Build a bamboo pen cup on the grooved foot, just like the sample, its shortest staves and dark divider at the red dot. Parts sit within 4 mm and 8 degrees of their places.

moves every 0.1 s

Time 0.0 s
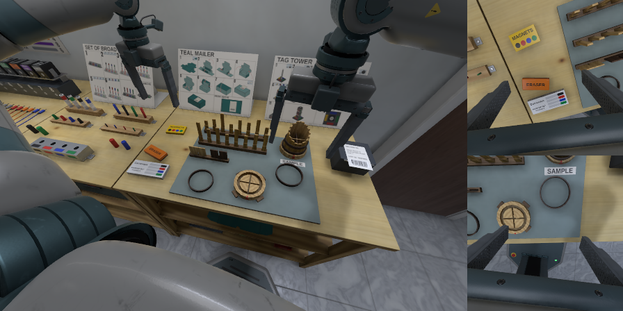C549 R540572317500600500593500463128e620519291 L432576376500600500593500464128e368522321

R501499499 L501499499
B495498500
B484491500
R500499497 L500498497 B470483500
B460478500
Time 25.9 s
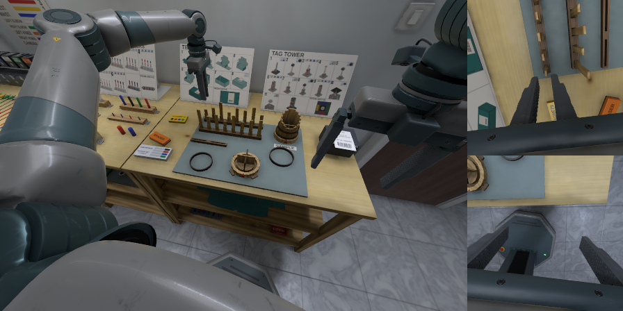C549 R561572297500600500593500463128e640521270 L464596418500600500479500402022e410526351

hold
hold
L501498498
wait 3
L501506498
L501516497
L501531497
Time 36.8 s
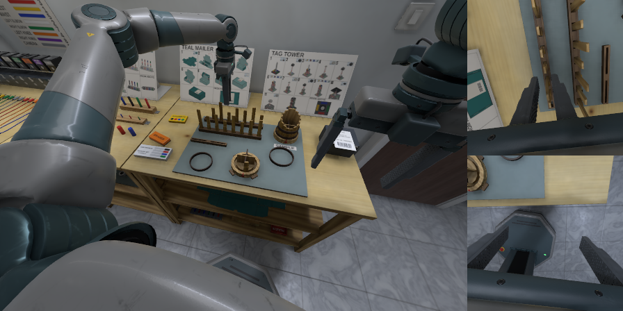C549 R561572297500600500593500463128e640521270 L490599412500600500480500402022e426525356

L500541499e503520505
L500536499
L499523499
hold
hold
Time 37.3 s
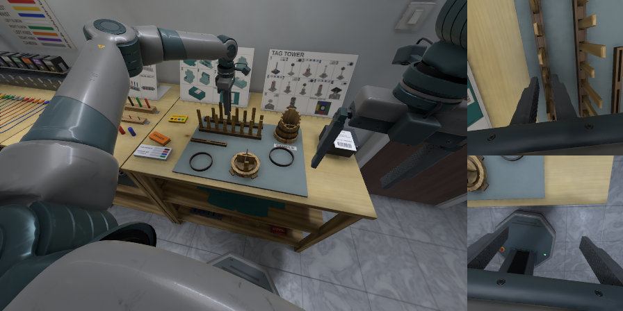C549 R561572296500600500593500463128e640521270 L490612412500600500480500402022e426530357

L500499499500500500478
hold
hold
hold
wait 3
L500487499
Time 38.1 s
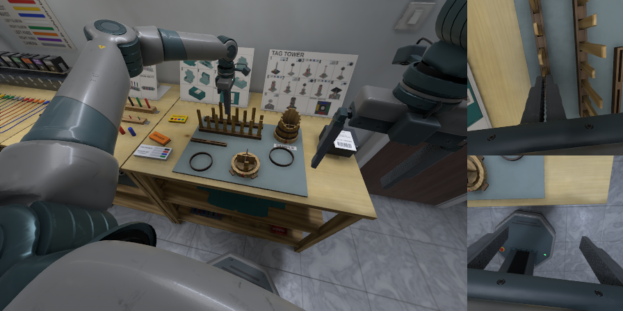C549 R561572296500600500593500463128e640521270 L490612412500600500480500402004e426531357

L500472499
L500448499e504477495
L500431497e505469493
L501424489e503464490
L503428477500501500500e499465489
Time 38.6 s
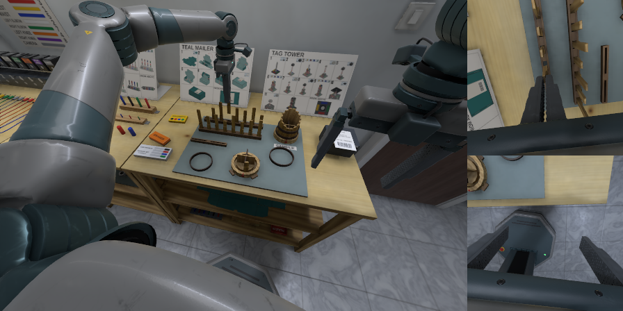C549 R561572296500600500593500463128e640521270 L490593412500600500480500402004e426521355

L506448456500502500500e487470487
L509469436500503500500e479477487
L511486421500505500500e476483488
L512495414499506500500e479486489
L512498411499507500500e484487490
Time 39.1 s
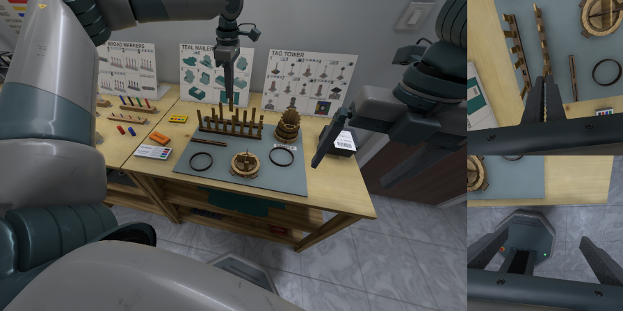C549 R561572297500600500593500463128e640521270 L494579388500600502475502403004e418511349

L512500410498507500500e490488492
L512500410498507500500e496488493
L512500411498507500500e502486494
L513500412499507500500e508484494
L512503415499506500500e513484496
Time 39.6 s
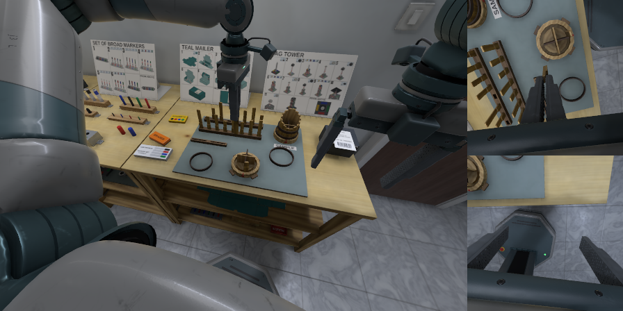C549 R561572297500600500593500463128e640521271 L500580353500600501466501406004e415504345

L510514430e516492500
L507529449e517503506
L505549472498501500500e517518514
L505563488e517529519
L504560497e515532519
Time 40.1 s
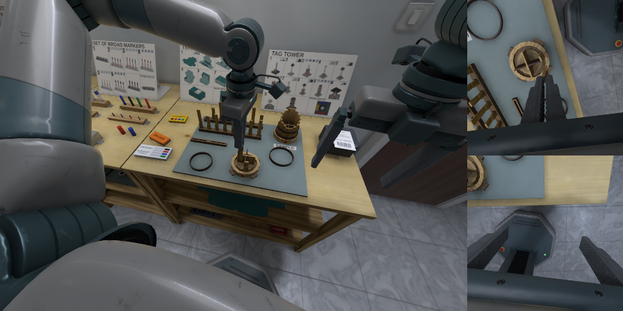C549 R561572297500600500593500463128e640521271 L503592334500600500463500407004e422505348

L503547499e512526514
L502526500
hold
L500503499
hold
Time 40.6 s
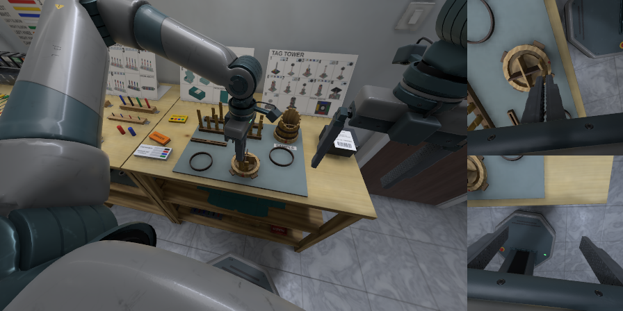C549 R561572297500600500593500463128e640521271 L504605334500600500463500407004e425512351

hold
hold
L500499500
L502500501
L503502502
L502503501500501500500
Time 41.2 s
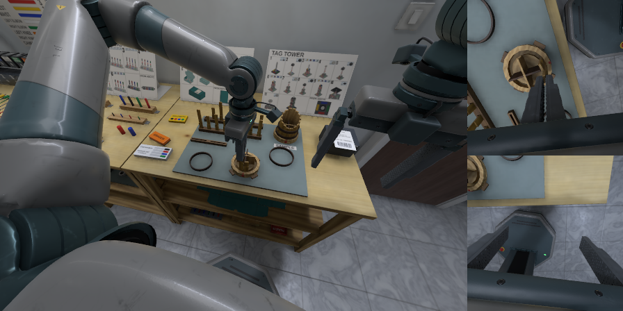C549 R561572297500600500593500463128e640521271 L504605335500600500463500407004e425512351

L501504500
L500503498
L499503498
L500504498
L500505499
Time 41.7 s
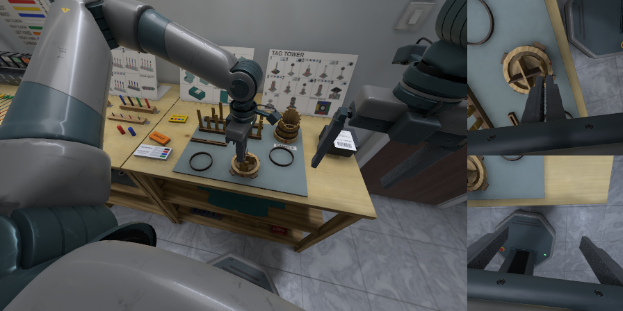C549 R561572297500600500593500463128e640521271 L504607335500600500462500408004e426513352

L500506499
L500506499
L500507499
L500506499
hold
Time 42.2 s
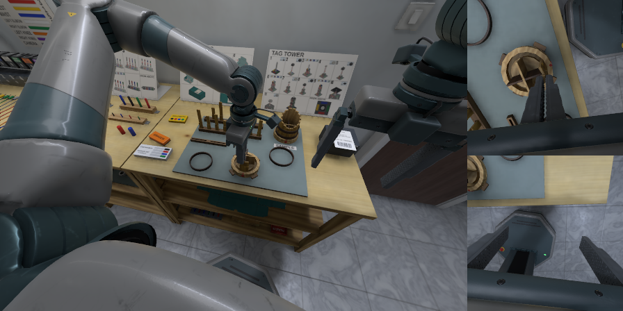C549 R561572297500600500593500463128e640521271 L505610334500600500462500408004e426515353

hold
hold
L499499499
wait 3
L500499499500500500510
hold
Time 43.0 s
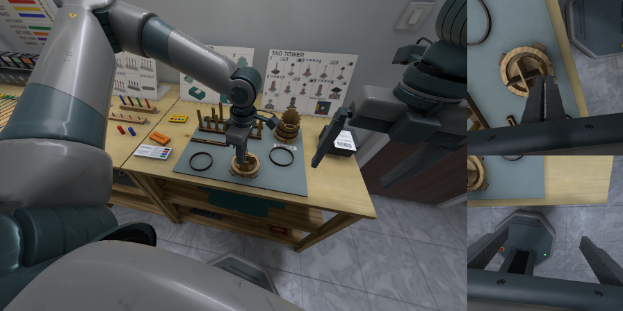C549 R561572297500600500593500463128e640521271 L504610334500600500462500408011e426515353

hold
hold
hold
hold
L499493500
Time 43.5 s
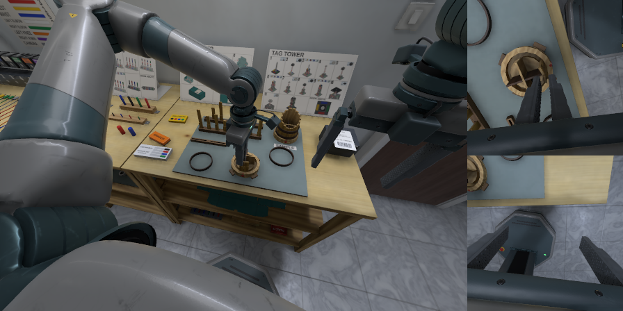C549 R561572297500600500593500463128e640521271 L505610334500600500462500408014e426515353

L499481501
L496467511501499500500e488484492
L492456528501498500500e479483489
L487459549501496500508e473489490
L482472567500493500500e472502494
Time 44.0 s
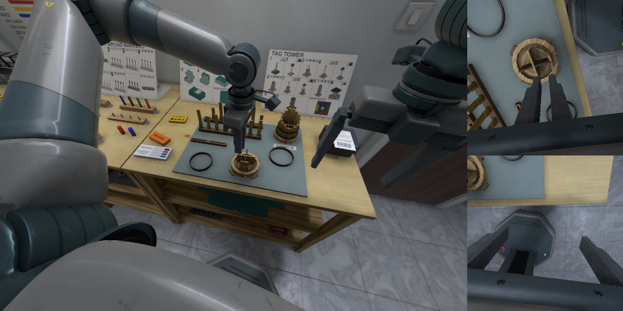C549 R561572297500600500593500463128e640521271 L503598342500600500463500407018e420510350

L479487578500492500500e477511498
L477496583500491500500e483516501
L477499585500491500500e490516503
L477500584501491500500e498517506
L479500576501492500500e503513506
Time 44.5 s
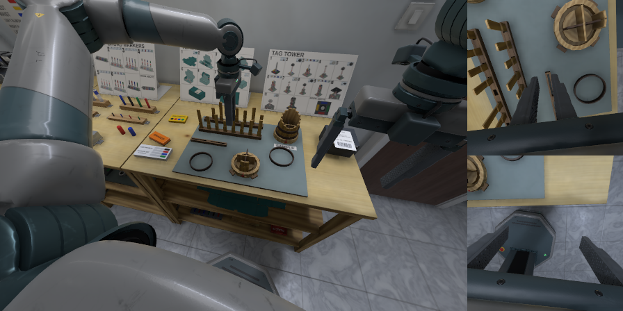C549 R561572297500600500593500463128e640521270 L494595374501600499475499403022e413515349

L483500562
L488500542502496501500
L494499523
hold
L500499502501500500500
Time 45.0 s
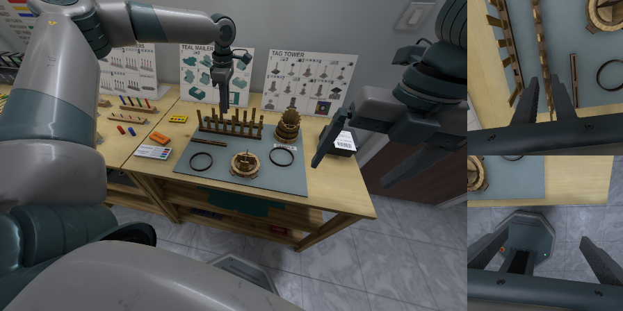C549 R561572297500600500593500463128e640521270 L489595392500600500480500402022e415518351

hold
hold
L501507499
L501516499
L501530498
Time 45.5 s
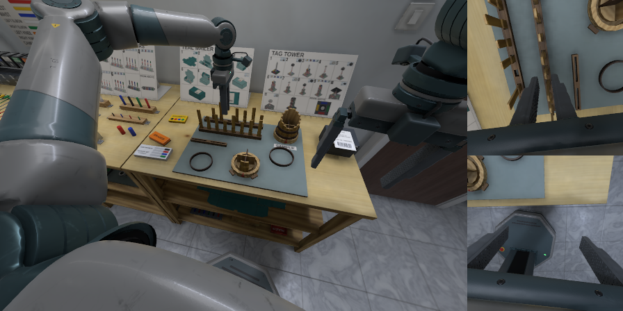C549 R561572297500600500593500463128e640521271 L489598392500600500480500402022e415519351

L501540499
L500540498e505518507
L500532499
L500518499
L500508499
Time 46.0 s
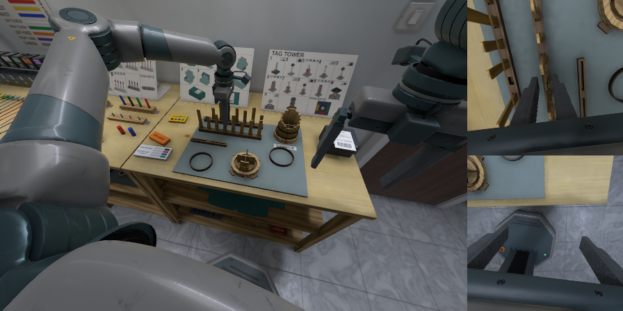C549 R561572297500600500593500463128e640521270 L489612392500600500480500402022e415525353

hold
L500500499500500500478
hold
hold
hold
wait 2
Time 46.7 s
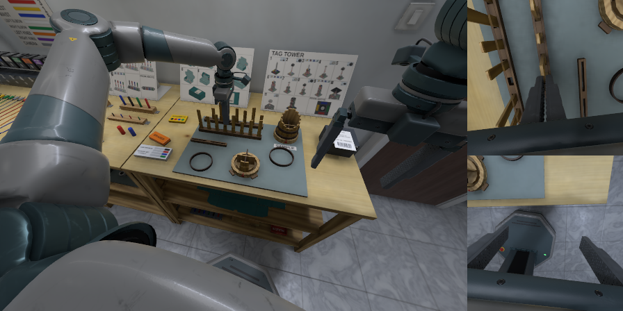C549 R561572297500600500593500463128e640521270 L489612392500600500480500402004e415526353

L500487499
L500472498
L500449498
L501435495500499500500e501471491
L507437482500496500500e503468490
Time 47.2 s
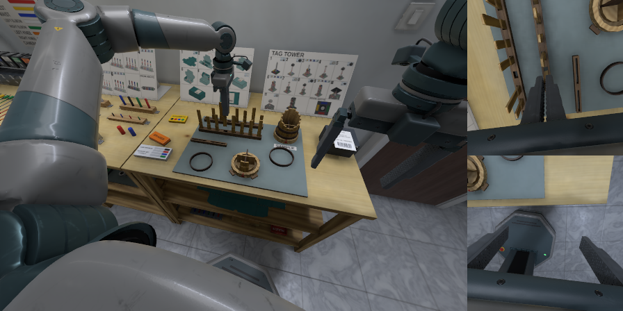C549 R561572296500600500593500463128e640521270 L490597391501600500481500402004e414521351

L515451465500492500500e506470491
L525471445500487501500e509475493
L531486432500481500500e514476494
L535495423499478500500
L536499420499475500500
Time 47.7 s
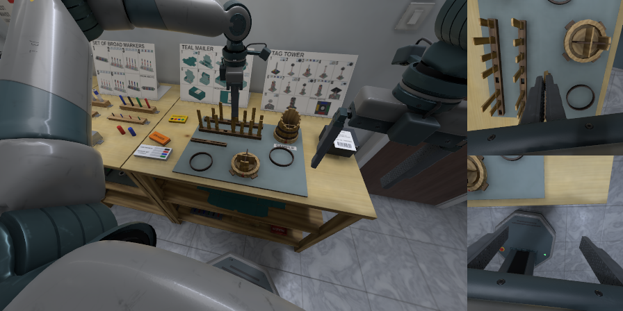C549 R561572297500600500593500463128e640521271 L500587369500600501503501400004e417509348

L537499418499475500500e531474495
L536499419499475500500e537473494
L534500422499478499500e540473493
L531500430498481499500e540477493
L523504449499487499500
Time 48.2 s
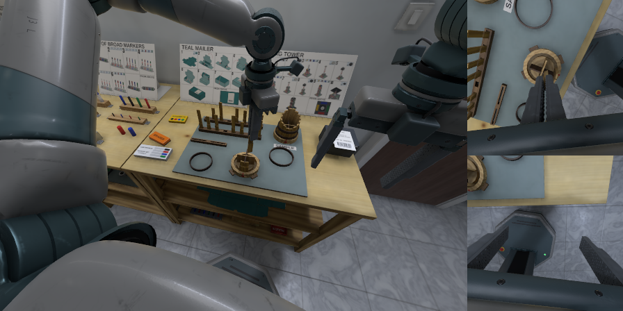C549 R561572297500600500593500463128e640521271 L514587339500600501533501406004e431497345

L514511468
L504528486499496500500
L499543496
L496547501
L497540501500500499500e506521512
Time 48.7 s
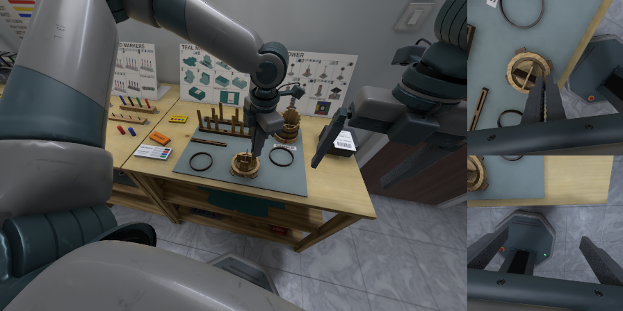C549 R561572297500600500593500463128e640521271 L516600334500600500538500408004e439500348

L498525500
hold
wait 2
L499499500
hold
hold
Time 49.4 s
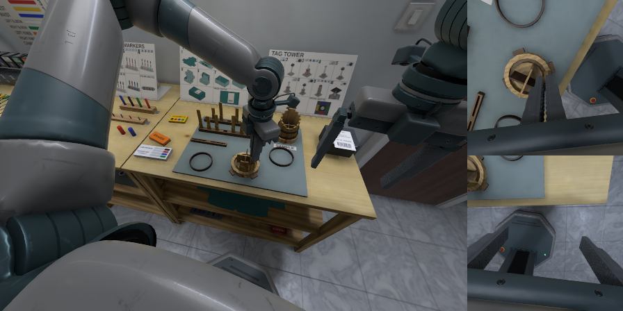C549 R561572297500600500593500463128e640521271 L516605334500600500538500408004e439503349

hold
L498500501
L496500502
L495502502
L496503501
L498504500
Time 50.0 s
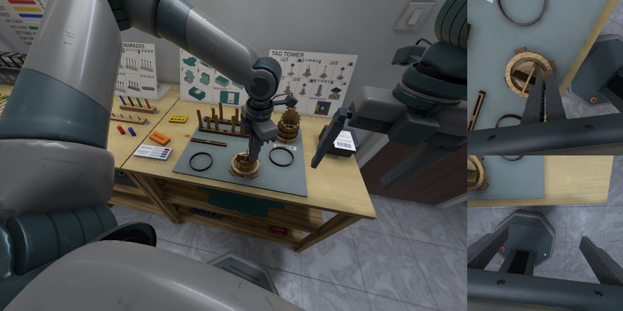C549 R561572297500600500593500463128e640521271 L515606335501600500538500408004e438504349

L499503498
L500503498
L499504498
L499505499
L499506499
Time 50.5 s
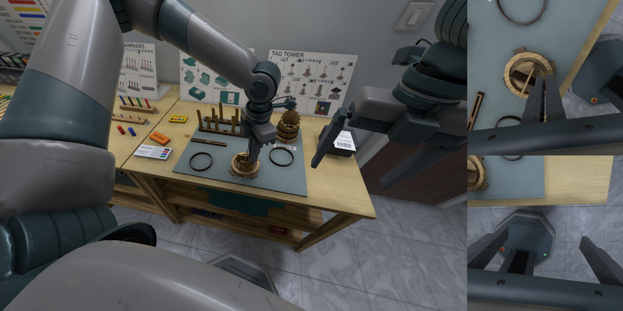C549 R561572297500600500593500463128e640521271 L515607335500600500538500407004e439505350

L499506500
L499506499
L500505499
L500503499
hold
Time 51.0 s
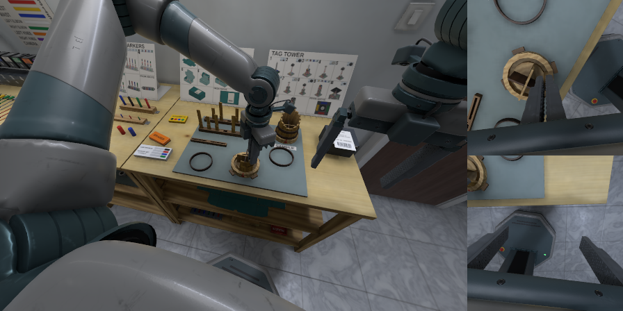C549 R561572297500600500593500463128e640521271 L515610335500600500538500408004e439506351

hold
hold
L499499499500500500510
hold
hold
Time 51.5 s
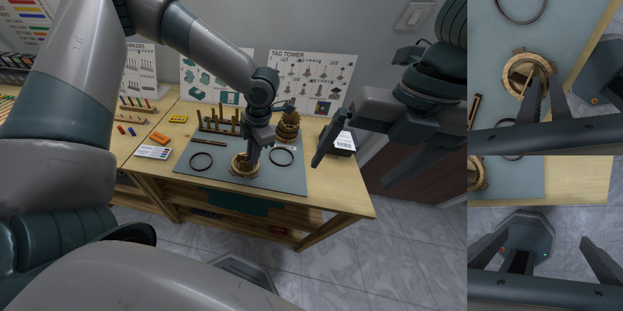C549 R561572297500600500593500463128e640521271 L515610335500600500538500408014e439507351

hold
hold
hold
L500493499
L499480499
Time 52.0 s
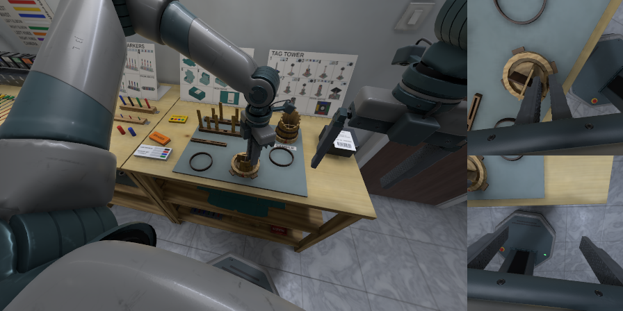C549 R561572297500600500593500463128e640521271 L515609335500600500538500407014e439506351

L501467506500501500500e492485492
L503457517500503500500e490484491
L508461536500507500508e493493496
L512474557500513500500e499509504
L516488574500518500500e507522511
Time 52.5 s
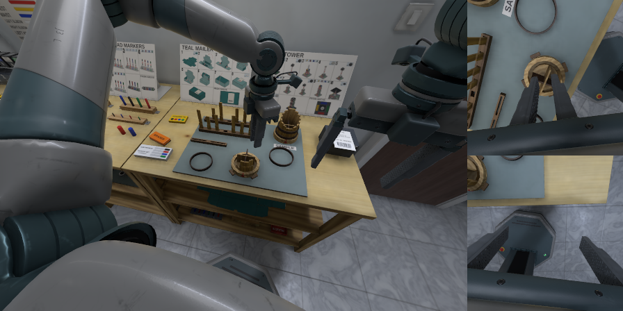C549 R561572297500600500593500463128e640521271 L517596347500600500529500404022e436502349

L517497584500522500500e514528514
L518499587501524500500e522530515
L518500588501524500500e528530514
L518500587501524500500e536531513
L518501588501523500500e542532510
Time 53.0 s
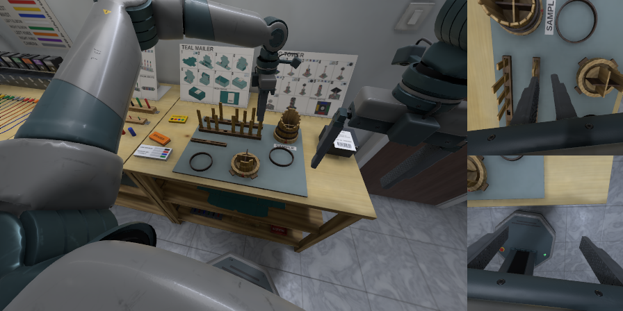C549 R561572297500600500593500463128e640521271 L525595382500600498497498400022e444514354

L517501579502520500500e546529507
L514501565502515500500e542525503
L509500544502509500500
hold
L502499509
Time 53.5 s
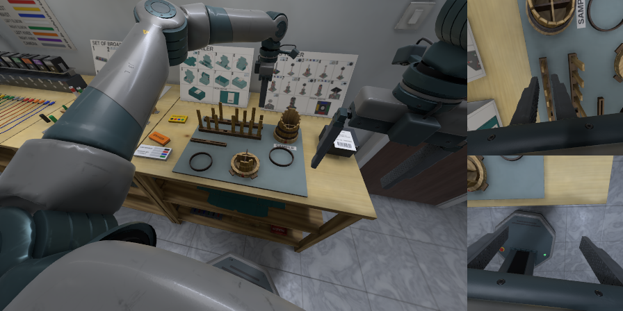C549 R561572296500600500593500463128e640521270 L529595404500600499480499402022e458522356

hold
L500499500
hold
L499501500
L500506500
L500515499
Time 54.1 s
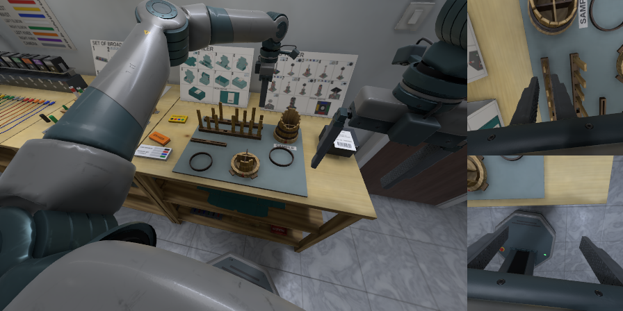C549 R561572296500600500593500463128e640521270 L529596404500600500480500402022e459523356

L501529499
L500540499
L500540499e503522504
L499532499501500499500
L499519499
